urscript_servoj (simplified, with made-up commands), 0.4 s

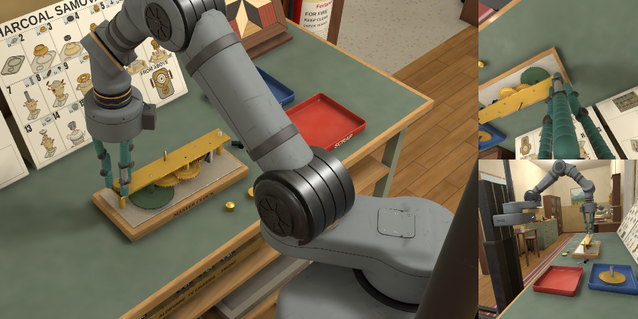R joints -35 35 48 91 -12 48 153, 604 96 99, 0 1 -100, -25 97 1, 26. Torso joints 781. Base. Camera -181 618 1017, 50 -54 -67, -70 -71 5
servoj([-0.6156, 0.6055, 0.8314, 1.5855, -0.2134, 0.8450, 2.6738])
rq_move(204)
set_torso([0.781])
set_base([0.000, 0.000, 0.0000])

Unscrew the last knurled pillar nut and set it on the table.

servoj([-0.5030, 0.4554, 0.8109, 1.6333, -0.2065, 0.8139, 1.8666])
rq_move(215)
set_base([0.000, 0.000, -0.0001])
